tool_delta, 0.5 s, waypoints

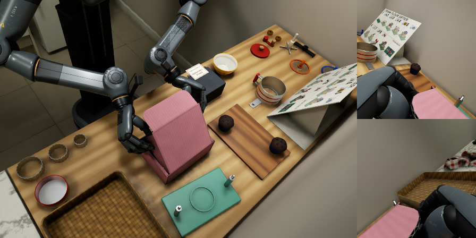R 7 693 371, 78 53 -32, -38 0 -93, 2, tips 16 34 123, 24 55 125, 6 51 124, -14 60 120. L 153 688 497, 20 53 -82, -97 0 -24, 2, tips 16 -35 123, 24 -55 126, 6 -52 124, -14 -59 120. Base. Camera 819, 11 82 56, 99 -13 0

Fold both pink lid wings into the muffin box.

R488497506502500499498t501506499i499490496m500498499r500500500 L489504506498500500498t502493498i499513495m500503498r500499500 B500500500
